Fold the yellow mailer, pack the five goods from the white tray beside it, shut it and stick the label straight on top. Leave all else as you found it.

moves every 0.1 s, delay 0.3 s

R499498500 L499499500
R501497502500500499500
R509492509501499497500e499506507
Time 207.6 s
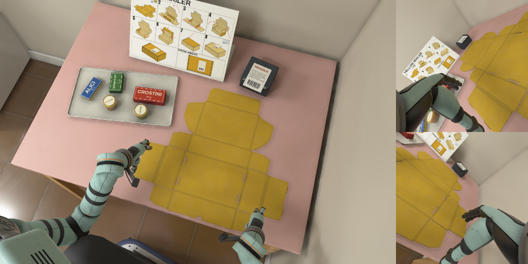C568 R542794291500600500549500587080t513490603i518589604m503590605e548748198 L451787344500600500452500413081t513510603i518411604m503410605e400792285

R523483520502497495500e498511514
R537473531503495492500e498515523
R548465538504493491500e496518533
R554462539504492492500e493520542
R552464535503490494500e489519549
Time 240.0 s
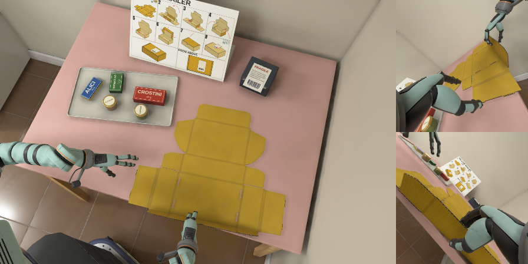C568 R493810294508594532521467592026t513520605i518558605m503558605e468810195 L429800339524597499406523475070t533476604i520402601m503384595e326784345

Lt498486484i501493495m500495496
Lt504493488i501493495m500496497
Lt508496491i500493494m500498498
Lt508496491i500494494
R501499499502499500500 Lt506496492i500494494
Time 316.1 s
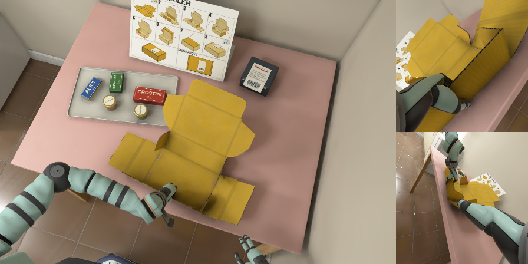C568 R540794265497600508462491592018t557564570i519595601m503594605e525782181 L474820318499600497455497411000t512466604i518457604m503456603e393759320

Rt475476499i499498501
Rt491487497i500500501
Ri500501500
Rt499497499i500502499
Rt499499500
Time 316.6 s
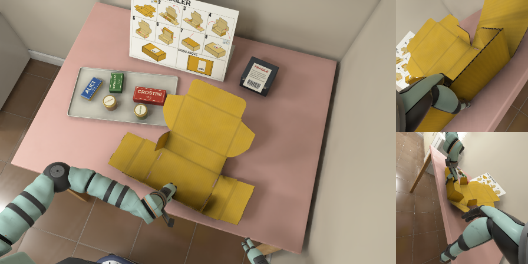C568 R540794265497600508462491592080t515494605i518587605m503589605e525782181 L474820318499600497455497411000t512466604i518457604m503456603e393759320

hold
Ri500500501
hold
R499492500t500505501i500490501m500495500 Lt502480491i499511495m501505498
R498479501t500510501i500485501m500489500 Lt500498500i500501500m500501500
R492472507501501501500t500512501m500488500 Lt500501500i500499500m500499500
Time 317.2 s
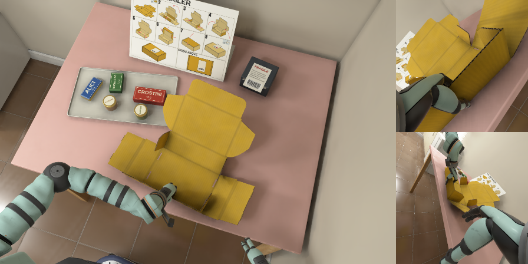C568 R540794265497600508462491592080t513489603i518589604m503589605e525782181 L474820318499600497455497411000t512466604i518457604m503456603e393759320

R479475519504504501500i500495500m500490500e505496510 Lt500501500i500498500m500498500
R468482529505505501500t500505500i500498500m500495500e502506518 L498504498502500499500t500501499i500497500m500497500
R464489534506505502500i500497500m500499500e501510522 L497502496507500497500t500502499i500496500m500497500
R462493535506506502500t500513500i500491500m500496500e499512524 L496500494512500495500t500508499i500488501m499490501
R461493535507506502500t500502500i500499500m500499500e497513527 L496497493515500493500t501516500i500480502m500483501
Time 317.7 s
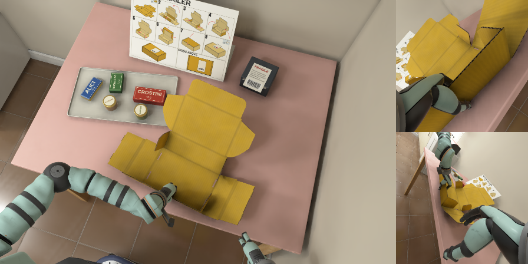C568 R534784271496599511465488593061t513502605i518574605m503576605e528777183 L474820318499600497455497410001t512469605i518456603m503455603e393759320

R461492535507506502500i500503500m500499500e496513530 L497495493516501492500t501522500i500473501m500478501
R461493534507506502500e495513534 L497495493515501492500t501519500i500487501m501487501
R461494534507505502500e493514536 L496495494513500494500t500515499i500497500m500495501
R461494535507505502500e490514539 L497495495509500496500
R463493533507506501500e488513539 L498493496505500497500m500501500
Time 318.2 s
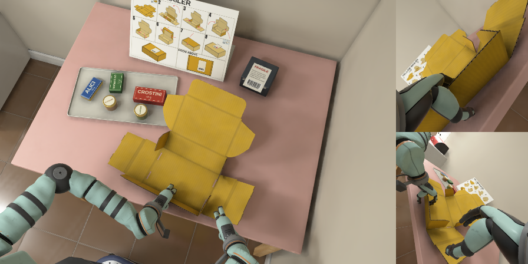C568 R514781290495597522476477594054t513506605i518572605m503573605e528782197 L473819316511597522456524414039t513485604i518432605m503434605e393761319

R468494528506505501500e487511534 L497489496t500502500
R477496520504503501500e488508525 L495483494501500500500t500495501
R488497509 L495475491t500492501
L494470489
L494469488e500492503
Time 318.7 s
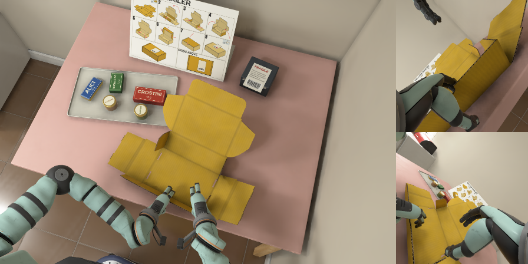C568 R496778308495594533486467593056t513505605i518574605m503573605e524788216 L472815314517593533458537417050t513496603i518433605m503433605e393764318

L494472493500503501500e497487506
L493477502500508503500e489481512
L492483510500513504500e481476515
L492489515500516505500e476476516
L492493517499517505500e473477515
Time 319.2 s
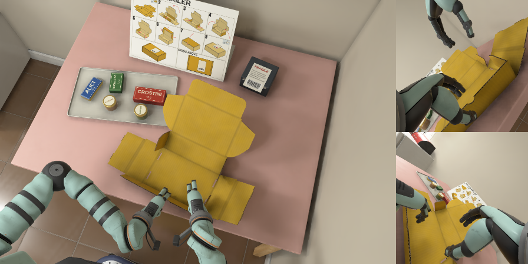C568 R495778309495594534487466593056t513505605i518574605m503573605e522789219 L469800310517593532454536419043t513489604i518433605m503433605e392759320

L493494518499517505500e472480513
L493493518500518505500e473480510
L493493518500518505500
L493494518499517505500
L493494518499517505500
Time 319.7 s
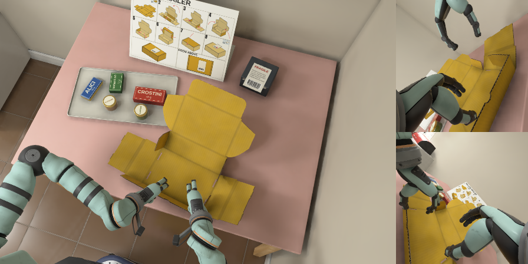C568 R495778309495594534487466593056t513505605i518574605m503573605e522789219 L466796319517595527429530437043t513488604i518433605m503433605e379747328

L493494518499517505500
L493494518499518505500
L493494517500518505500
L493494517500517505500
L494494517499517506500e499472497
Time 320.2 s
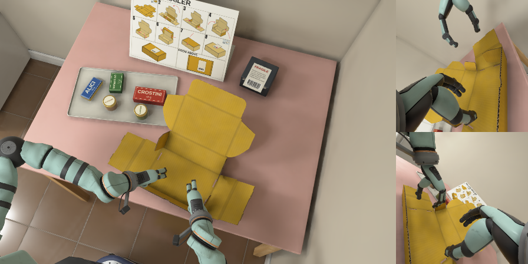C568 R495778309495594534487466593056t513505605i518574605m503573605e522789219 L463793329515597521409522464043t513488604i518433605m503433605e366737331

L494494517499518506500
L494493518500518505500
L494492519500517505500
L494493518500517505500
L494494517500518505500
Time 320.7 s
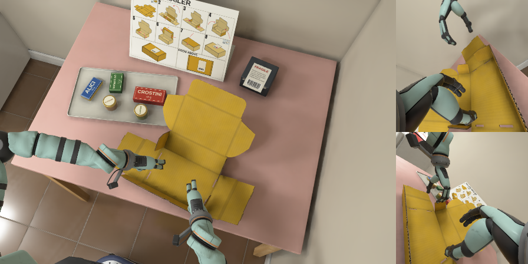C568 R495778309495594534487466593056t513505605i518574605m503573605e522789219 L459791339511598516401511496043t513488604i518433605m503433605e363724330

L496496521500518505500
L500498528500517505500
L506500531500513504500
L511503530500507502500e537517494
L511504523e533512493
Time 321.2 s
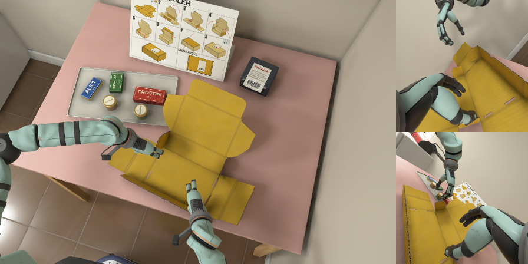C568 R494778309495594534487466593056t513505605i518574605m503573605e522789219 L457788351506599513404502529043t513488604i518433605m503433605e364730331

L505501511e518506495
hold
hold
hold
hold
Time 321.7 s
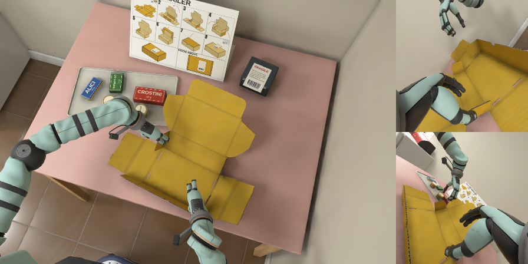C568 R495778310495594534487466593056t513505605i518574605m503573605e522789219 L461790363504599512407500538043t513488604i518433605m503433605e378738329

hold
R500499499
hold
hold
L499509500
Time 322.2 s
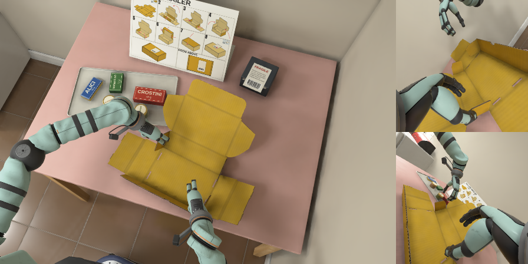C568 R495778309495594534487466593056t513505605i518574605m503573605e522789219 L461790363504599513407499537043t513488604i518433605m503433605e378738329

L499520501
R499499500 L499523502
L499521502
L500521501
L500519500
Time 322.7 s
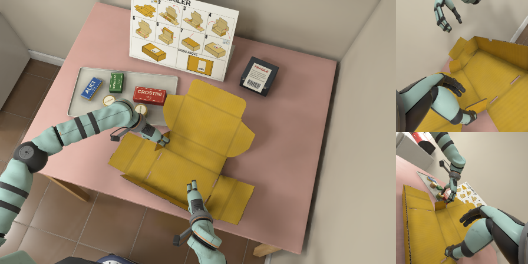C568 R495778309495594534487466593056t513505605i518574605m503573605e522789219 L461796363504599512407499537043t513488604i518433605m503433605e379741329

L499511499
hold
hold
hold
Lt500496500i500505500m500505500
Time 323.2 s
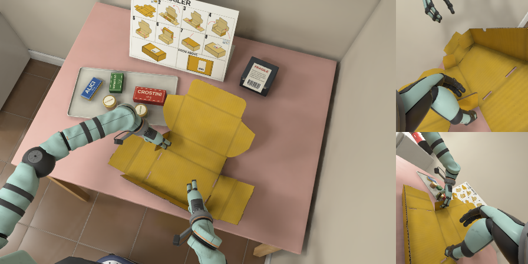C568 R495778309495594534487466593056t513505605i518574605m503573605e522789219 L462806364504599512407499537043t513488604i518433605m503433605e382748327

hold
Lt500496500i500505500m500505500
Lt500496500i500505500m500505500
Li500504500m500505500
Lt499496500i500504500m500505500
Li500504500m500505500
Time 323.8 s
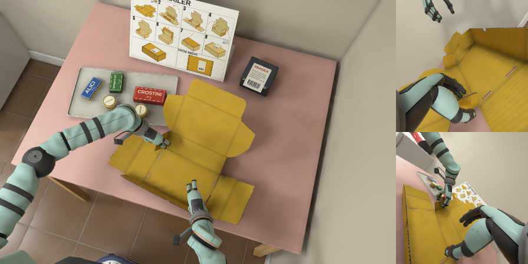C568 R495778309495594534487466593056t513505605i518574605m503573605e522789219 L462806364504599513407499537034t513485604i518438605m503438605e381748327

Lt500496500i500504500m500505500
Lt500496500i500504500m500505500
Lt500496500i500504500m500505500
Lt500496500i500504500m500505500
Lt500496500i500505500m500505500
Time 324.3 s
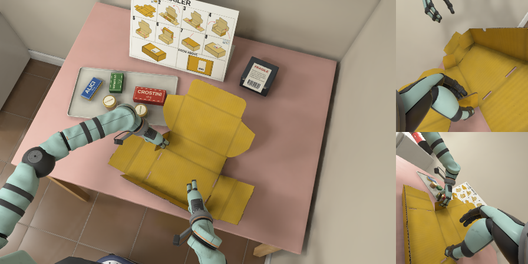C568 R495778309495594534487466593056t513505605i518574605m503573605e522789219 L462806364504599513407499537021t513480604i518445605m503446605e381748327

Lt500496500i500505500m500505500
Lt500496500i500505500m500505500
Lt500496500i500505500m500505500
Lt500496500i500505500
Lt500499500m500501500
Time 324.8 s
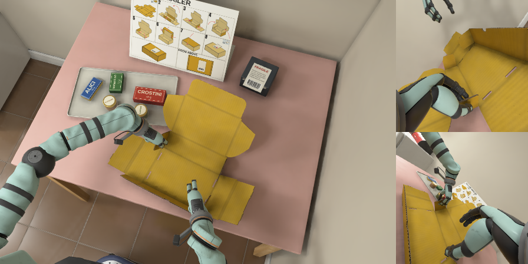C568 R495778309495594534487466593056t513505605i518574605m503573605e522789219 L462806364504599513407499537009t513474604i518452605m503454605e381748327

Lt501487495i499508496m501505497
L499499499t503474488i499515491m501509494
Lt505467481i498519488m501513492
Lt505469482i499518489
Lm501513493
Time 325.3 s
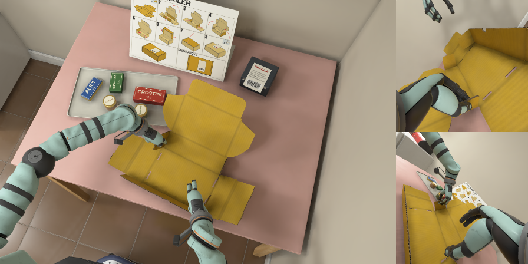C568 R495778309495594534487466593056t513505605i518574605m503573605e522789219 L462806364504599513407499537000t513470604i517459604m504456606e381748327

hold
hold
hold
hold
hold
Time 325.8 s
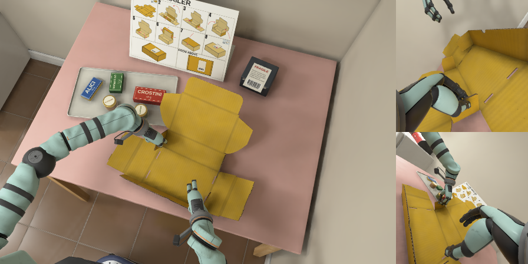C568 R495778309495594534487466593056t513505605i518574605m503573605e522789219 L462806364504599513407499537000t513468603i517459604m502458605e382748327

L496500495
L495501490
L494502489
L494503489e492498503
L494505490
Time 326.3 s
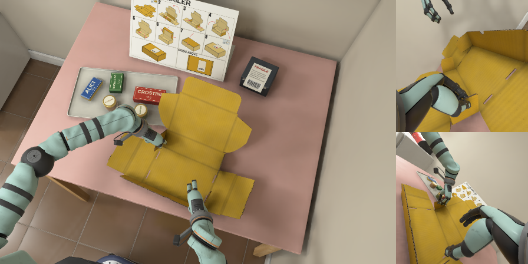C568 R495778309495594534487466593056t513505605i518574605m503573605e522789219 L461806363504599513407499537000t513468603i517459604m502458605e381748328

L495505489499500500500
L495507490
L495508490t504470483i498519489
L495509491
L495509492
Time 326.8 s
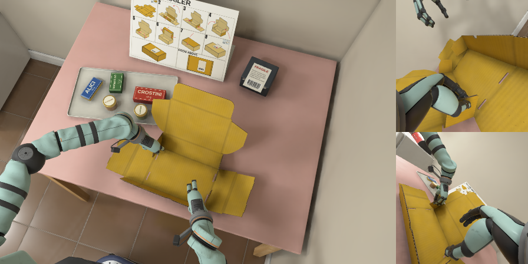C568 R495778309495594534487466593056t513505605i518574605m503573605e522789219 L459808358505599513407500537000t513468603i517459604m502459604e374746330

L496510493
L496510494
L497506496
hold
hold
